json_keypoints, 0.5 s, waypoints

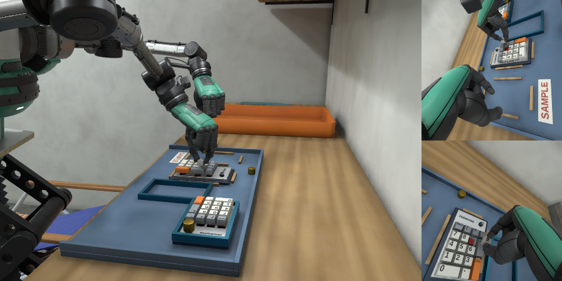R 514 9 74, -1 -1 -100, 90 -44 0, 3, tips 15 33 124, 16 58 125, 6 45 63, -10 42 56, -22 41 51. L 529 217 114, 1 0 -100, -34 94 0, 15, tips 15 -26 125, 15 -68 125, 7 -44 74, -10 -40 66, -22 -39 60. Base. Camera 498 -825 347, 4 96 -27, 100 -5 -1
{"right": {"points": [515.2, 11.0, 194.3, 504.0, 14.4, 74.3, 524.6, 4.4, 74.3], "thumb": [15.1, 33.4, 123.8], "index": [15.8, 57.7, 125.3], "middle": [6.4, 45.0, 63.0], "ring": [-10.4, 42.0, 56.2], "little": [-21.7, 41.2, 51.0]}, "left": {"points": [527.5, 216.4, 234.1, 522.5, 233.1, 114.1, 534.6, 200.2, 114.1], "thumb": [15.0, -25.6, 124.5], "index": [14.9, -67.9, 125.0], "middle": [6.6, -43.6, 73.9], "ring": [-10.1, -39.9, 65.9], "little": [-21.5, -39.3, 59.9]}, "base": [0.0, 0.0, 0.000]}

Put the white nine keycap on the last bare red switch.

{"right": {"points": [519.0, 32.2, 186.8, 509.1, 33.9, 66.8, 528.5, 29.0, 66.9], "thumb": [17.5, 46.9, 119.6], "index": [17.8, 44.6, 120.7], "middle": [6.4, 44.4, 63.1], "ring": [-10.1, 41.9, 56.3], "little": [-21.2, 40.9, 51.7]}, "left": {"points": [528.0, 216.1, 234.7, 523.0, 232.8, 114.7, 535.1, 200.0, 114.7], "thumb": [14.8, -25.7, 124.5], "index": [14.7, -67.9, 125.0], "middle": [6.5, -43.7, 73.6], "ring": [-10.2, -39.8, 65.8], "little": [-21.2, -38.9, 59.5]}}
